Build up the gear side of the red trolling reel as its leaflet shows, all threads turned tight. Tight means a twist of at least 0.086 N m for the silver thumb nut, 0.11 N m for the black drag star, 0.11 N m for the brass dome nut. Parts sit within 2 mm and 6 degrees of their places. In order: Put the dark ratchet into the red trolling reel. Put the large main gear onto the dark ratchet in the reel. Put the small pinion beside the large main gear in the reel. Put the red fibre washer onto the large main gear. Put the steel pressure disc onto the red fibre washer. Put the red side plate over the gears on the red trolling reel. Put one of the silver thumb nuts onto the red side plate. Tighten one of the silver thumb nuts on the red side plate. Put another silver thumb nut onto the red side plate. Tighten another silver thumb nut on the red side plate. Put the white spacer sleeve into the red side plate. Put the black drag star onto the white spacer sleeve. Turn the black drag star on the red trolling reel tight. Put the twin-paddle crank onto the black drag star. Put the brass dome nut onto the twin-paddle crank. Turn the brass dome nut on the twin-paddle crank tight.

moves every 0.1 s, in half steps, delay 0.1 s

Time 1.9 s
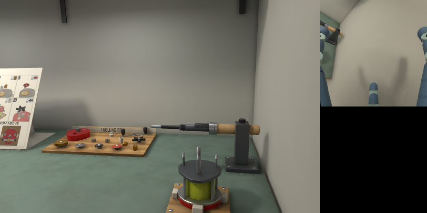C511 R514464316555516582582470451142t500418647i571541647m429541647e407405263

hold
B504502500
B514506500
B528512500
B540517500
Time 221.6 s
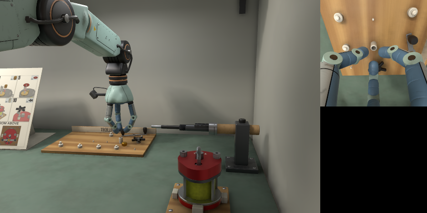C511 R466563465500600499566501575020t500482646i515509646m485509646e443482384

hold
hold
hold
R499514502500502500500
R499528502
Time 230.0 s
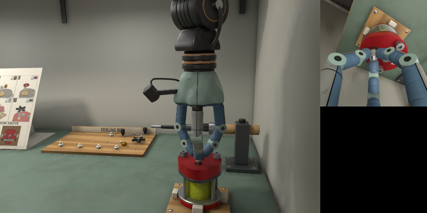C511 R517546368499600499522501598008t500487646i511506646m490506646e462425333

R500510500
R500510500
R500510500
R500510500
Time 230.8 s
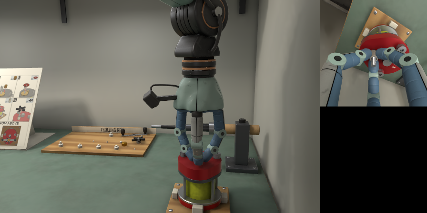C511 R517547368500600499522501598008t500488646i511506646m490506646e463425334

Ri493495496
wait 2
Rt500503499i496498498m504498498
Rt500501500i499500500m501500500
R500500500t500498500i502501500m498501500
Rt500498500i502501500
R502500501
hold
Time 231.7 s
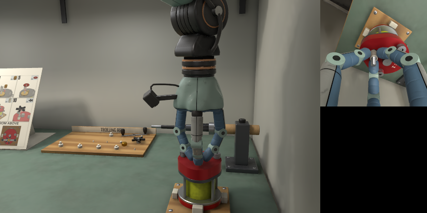C511 R517547368499600499522501598012t500486646i513507646m488507646e463425334

Rm498501500
hold
Rt500504501i496498501m503498501
Rm503498501
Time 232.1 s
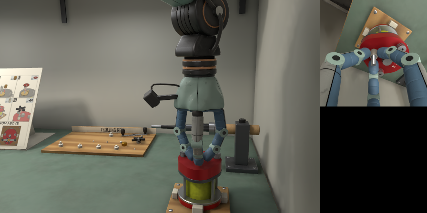C511 R517547368499600499522501598013t500486646i513507647m487507646e463425334

R500498500t500502500i496498500m504498500
Rt500499499i500500499m505497499
Rt500505498i495497497m505498498
Rt500509497i491494495m508496496
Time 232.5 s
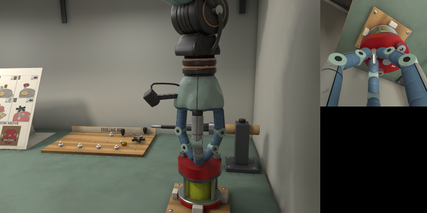C511 R517547368499600499522501598010t500486647i512507647m490506647e463425334

Rt500507497i492495496m505497496
Rt500506497m505496496
hold
hold
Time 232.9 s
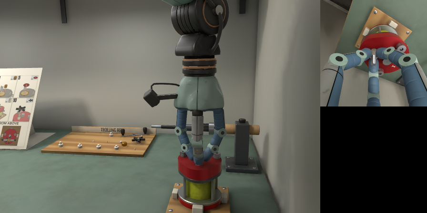C511 R517547368499600499522501598008t500488647i511506647m490505646e463425334

R500498500
R500500500
R500506500
R500508500
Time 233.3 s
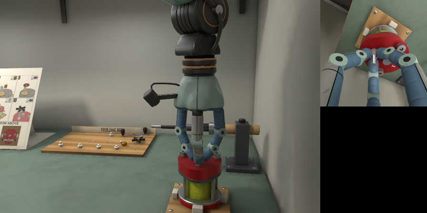C511 R517547368499600499522501598008t500488647i511506647m490505646e463425334

R500508500
Rt500506497i492495496m507497497
Rt500507497i491494496m508496497
Rt500508497i491494495m508496496
Rm508495496
R500500500
hold
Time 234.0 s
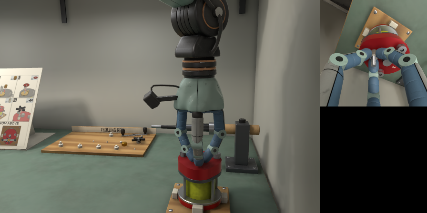C511 R517548368500600499522501598008t500488647i511506647m490506646e463425334

hold
hold
R500500500
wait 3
Ri492494496
R500502500t500504498i496497498m504498498
R500506500t500499500i500500499m499500500
Rt500497500i502501500m498501500
Rt500496500i504502500m496502500
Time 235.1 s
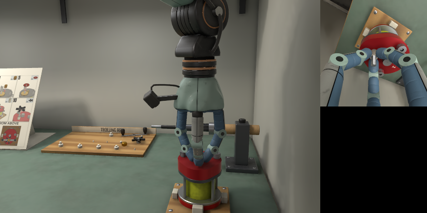C511 R517548368500600499522501598010t500487647i511507647m489506647e463426334

Rt500489500i510506500m490506500
Rt500489500m490506500
Rt500489500m493504500
Rt500493499i503501500m497502500
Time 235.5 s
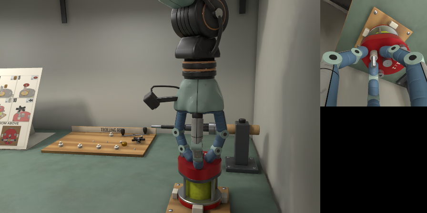C511 R517548368499600499522501598030t500477647i520512647m480511647e463426334

Rt500498500
Rt500502500
hold
hold
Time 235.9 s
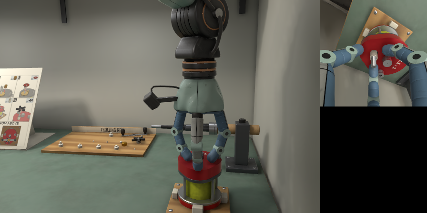C511 R517548368499600499522501598034t500474647i521512647m479512647e463426334

R500488500t500501500
R499470502
R497452514501498498500
R492438530503494495500
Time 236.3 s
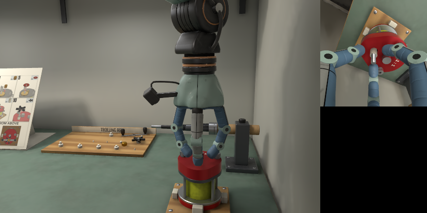C511 R517544368500600500522501598033t500475647i521512647m479512647e460423333

R487434554508490484500
R480440575515486470500
R478454585525484463500
R476468584533486465500
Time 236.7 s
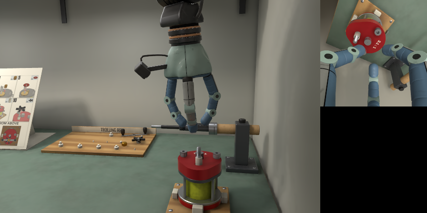C511 R514530382516598509512489599033t500475647i521512647m479512647e449417330

R472476589538486468500
R465480597541484471500
R457486599533486483500
R451490603521486493500
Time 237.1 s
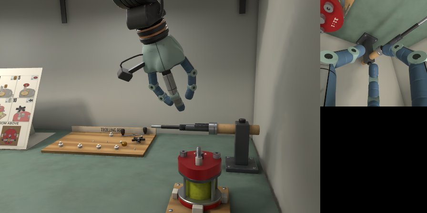C511 R508525403534586537496462592033t500475647i522512647m479512647e442415330

R445502607515486501500
R443514606511486505500
R444530604502488510500
R448546604491490513500
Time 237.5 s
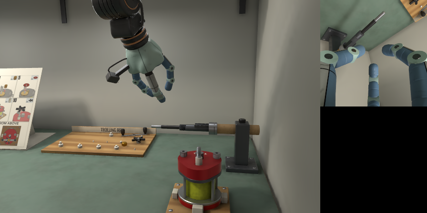C511 R496526426529583548488453588033t500475647i522512647m479512647e443420340

R457554599478492518500
R465556592466494523500
R472558584458494526500
R477560573458494522500
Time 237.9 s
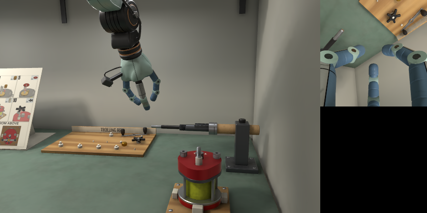C511 R487538447514594531489470595033t500475647i522512647m479512647e448438361

R479562565462496517500
R480562557471496513500
R485562548479496507500
R489558535
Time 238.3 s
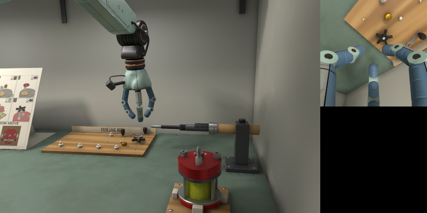C511 R482552459502600505488495599033t500475647i522512647m479512647e451471379

R494552521497498501500
R499534511
R499524506
R501510503503500499500
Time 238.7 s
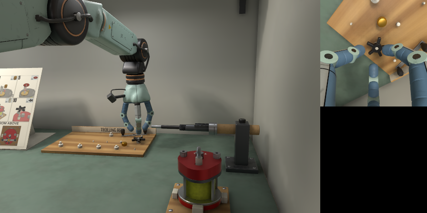C511 R480562463501600502487499599033t500475647i522512647m479512647e450483382

hold
hold
R500500500t500499500i501501500m499501500
R499510502t500496500i504503500m496502500
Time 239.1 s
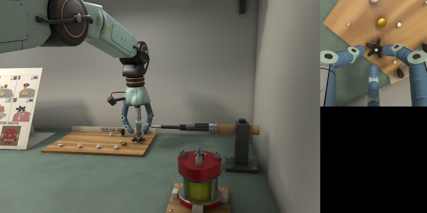C511 R481563463501600502487498599033t500475647i522512647m479512647e450482382

R497520501500498500500
R497524501t500497500
R500522500m499501500
R500514500
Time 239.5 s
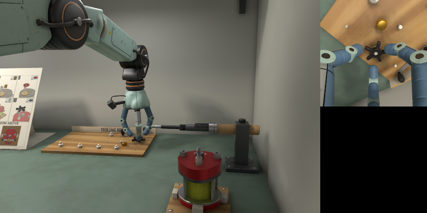C511 R480567463501600502486498599041t500472647i525515647m475514647e450485382

hold
hold
hold
Rt500505500i496497500m505497500
hold
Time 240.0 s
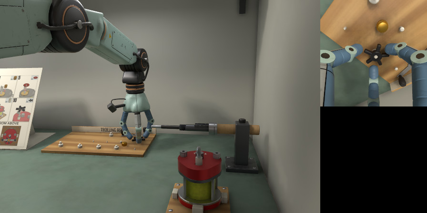C511 R480568463501600502486498599042t500471647i525515647m475514647e450485382

Rt500505500i496497500
Rt500505500i495498500m505497500
Rt500505500i495498500m505497500
Rt500500499i495498500m505497500
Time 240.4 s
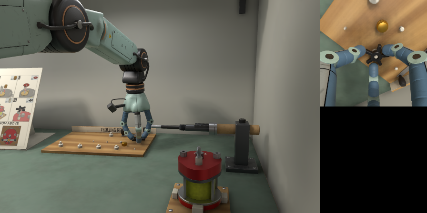C511 R480568463501600502486498599029t500477647i520512647m481511647e450485382

Rt500499500i495497500m505497500
Ri495497500m501500500
Rt500505499i497498499m504498498
Rt500509497i495497497m507496496
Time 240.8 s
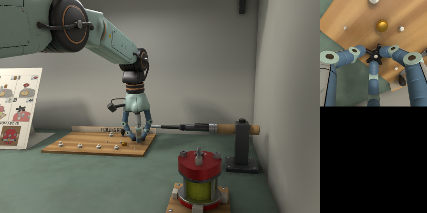C511 R480568463501600503486498599024t500476647i516510647m484509647e450485382

R500498500
R502494501i496496497m505495497
R500490500i496497498m505497498
R500482500i496497498
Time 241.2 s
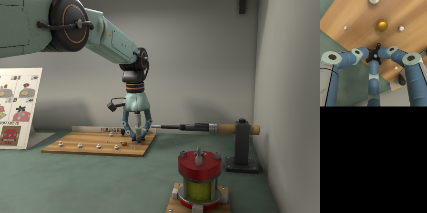C511 R480567463501600502486498599017t500482645i514508645m487508646e450484382

R500476500
R500474500t500504499
R500476500m505496497
R500478500i495497497
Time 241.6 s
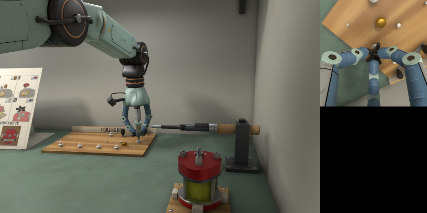C511 R480562463501600503486498599017t500482646i514508645m487508646e450481382

R500484500m506496497
R500492500
Rt500505498
hold
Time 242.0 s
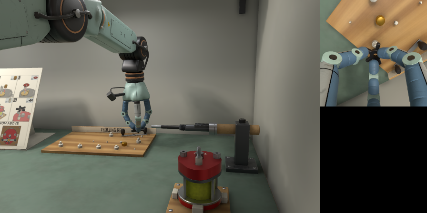C511 R480559463501600503486498599017t500482646i514508645m487508646e450480381

hold
R503482495
R505462489503500499500
R512444477511502496500
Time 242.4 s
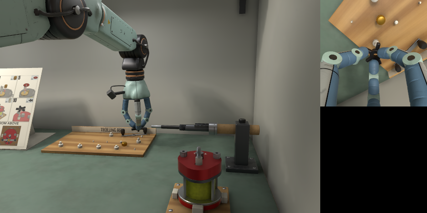C511 R481555462501600503486497599017t500482646i514508645m487508646e450475380

R516432463521504495500
R519428453529504490500
R520430445538502486500
R522434437543502481500
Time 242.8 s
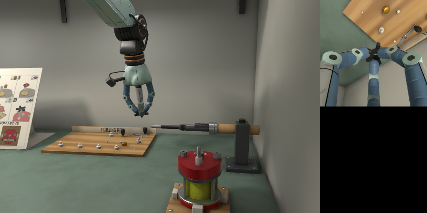C511 R485540454509596525487476596016t500482646i514508645m487508646e449443365

R523438431545504478500
R528438420539504475500
R534438410529504477500
R541442400515506483500
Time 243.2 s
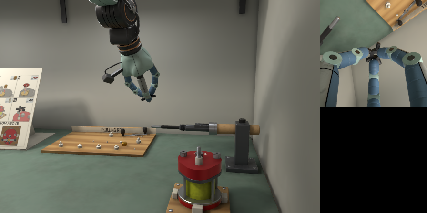C511 R492525438526581552483451586016t500482646i514508645m487508646e443422343

R543454396501508489500
R542468393492508494500
R544480390487510494500
R545492386480512499500
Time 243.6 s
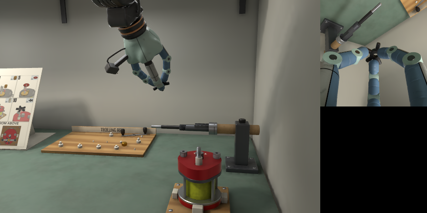C511 R501517414535580548485454588016t500482646i514508645m487508646e439413328

R545502388471512508500
R542510398463512520500
R537514407459514529500
R534520414459514533500
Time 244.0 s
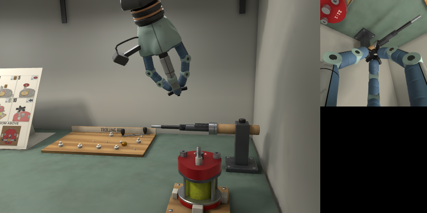C511 R510518391527593525497475597016t500482646i514508645m487508646e440412324

R532526418460514536500
R531538419469516536500
R528550427479516532500
R520556443487512522500
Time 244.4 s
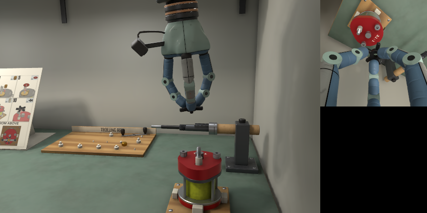C511 R515526372503600502511497599016t500482646i514508645m487508646e452417328

R511552465494506508500
R504542482497504501500
R502530492
R502516496
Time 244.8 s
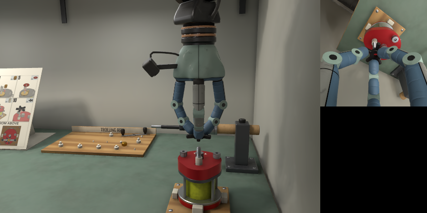C511 R517536367500600499515501599016t500482646i514508645m487508646e457421330

hold
R500502500
hold
hold
hold
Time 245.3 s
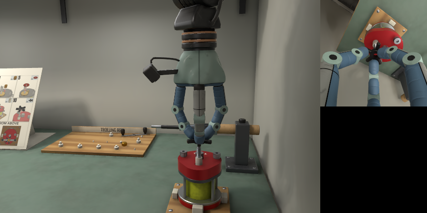C511 R517536367500600499515501599016t500482646i514508645m487508646e458421330

R498502499
R497504501502500501500
R497506501
R500510500
R500512500
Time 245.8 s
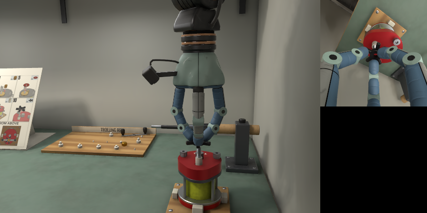C511 R516538367499600500515500599016t500482646i514508645m487508646e458421330

R500512500
R500510500
R500500500
hold
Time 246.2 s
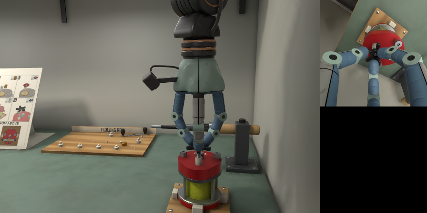C511 R516539367499600500515500599016t500481646i513508645m487507646e459422331

hold
hold
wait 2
R500494500
R500490500
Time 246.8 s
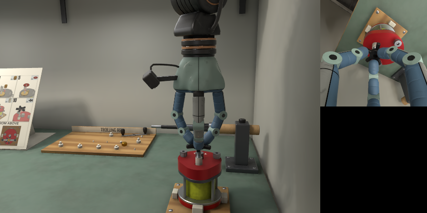C511 R516538367499600500515500599016t500482646i514508645m487507646e459421331

R500490500
R500492500
R500494500
hold
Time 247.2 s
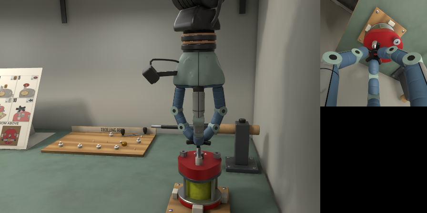C511 R517537367499600500515500599016t500482646i514508645m487507646e458421330

hold
hold
R500502500499500502500
R500504500
R501508498
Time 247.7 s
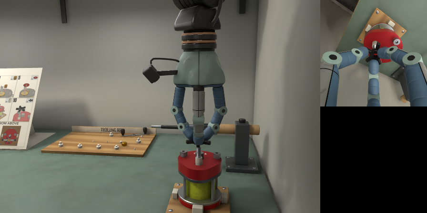C511 R516537367499600500515501599016t500482646i514508645m487507646e458421330

R500510500
R500510500
R500510500
R500510500
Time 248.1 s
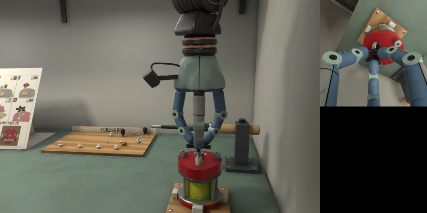C511 R517539367499600500515501599016t500482646i514508645m487507646e459422331

R500510500
R500512500
R500512500
R500510500
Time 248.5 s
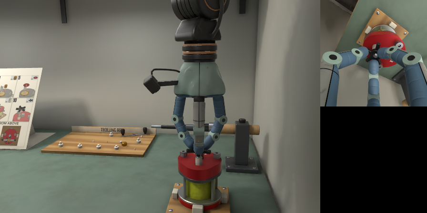C511 R517542367499600500515501599016t500482646i514508645m487507646e460423332

R498510499
R498508499
R500500500
hold
hold
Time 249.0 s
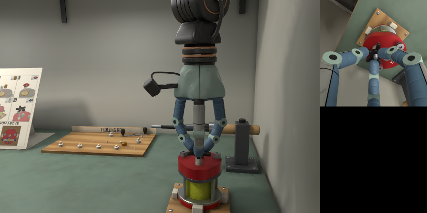C511 R517542367499600499515501599017t500482646i513508645m487508646e460423332

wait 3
Rt500504498m506496497
Rt500498500i502500500m499500499
Rt500489500i511505501m489506500
Rt500484501i516508502m484509501
Rt500485501i514508501m485508501
Rt500493501
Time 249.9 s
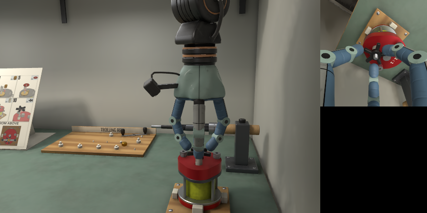C511 R516542367499600500515501599045t500468647i526515647m474515647e461423332

Rt500498500i503502500
hold
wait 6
R496500503
R486504511
